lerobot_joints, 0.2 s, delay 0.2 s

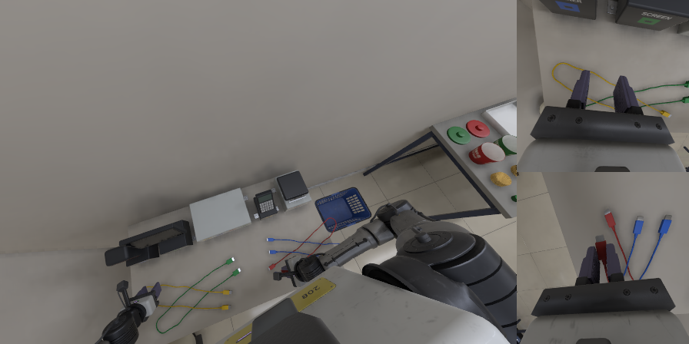R joints 1 41 -93 119 -7 -55 15, 42 -76 102, 7 39 -92, 98 -17 0, 15. L joints 21 79 -92 111 -12 -28 90, 240 432 130, 41 -9 -91, -21 -98 0, 40. Torso joints 653. Camera 209 -26 926, 32 -17 -93, -47 -88 0
{"right_j1.pos": 1.4, "right_j2.pos": 40.9, "right_j3.pos": -93.2, "right_j4.pos": 119.3, "right_j5.pos": -6.7, "right_j6.pos": -55.5, "right_j7.pos": 15.1, "right_grip.pos": 16, "left_j1.pos": 21.1, "left_j2.pos": 78.8, "left_j3.pos": -92.3, "left_j4.pos": 111.2, "left_j5.pos": -11.8, "left_j6.pos": -27.7, "left_j7.pos": 89.7, "left_grip.pos": 43, "t1.pos": 652.5}

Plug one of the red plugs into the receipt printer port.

{"right_j1.pos": -4.1, "right_j2.pos": 45.8, "right_j3.pos": -85.2, "right_j4.pos": 121.4, "right_j5.pos": -13.2, "right_j6.pos": -54.8, "right_j7.pos": 31.1, "right_grip.pos": 0, "left_j1.pos": 21.2, "left_j2.pos": 78.9, "left_j3.pos": -92.3, "left_j4.pos": 111.3, "left_j5.pos": -11.7, "left_j6.pos": -27.8, "left_j7.pos": 89.6, "left_grip.pos": 43, "t1.pos": 651.8}
